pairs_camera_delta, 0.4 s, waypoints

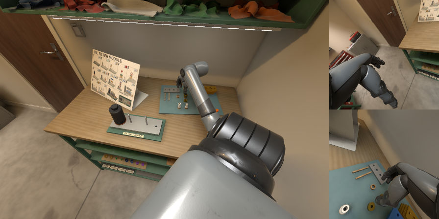R 116 -138 826, 0 67 75, -41 -68 61, 50, tips 17 14 123, 27 80 125, 6 80 124, -13 40 67. L -548 212 306, 0 67 74, 74 50 -45, 96, tips 17 13 122, 29 -106 123, 6 -107 125, -18 -107 121. Base. Head -48 48. Camera 624, 0 -67 -74

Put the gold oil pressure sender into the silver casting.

R: position x=+34 y=+0 z=+27 rotation rx=+0.3 ry=-3.1 rz=-3.5 grip=-1 thumb thumb_x=+0 thumb_y=+0 thumb_z=+0 index index_x=+0 index_y=+0 index_z=+0 middle middle_x=+0 middle_y=+1 middle_z=+0 ring ring_x=+0 ring_y=+0 ring_z=-1 | L: position x=+0 y=+0 z=+0 | base forward=+0 left=+0 turn_left=+0.0
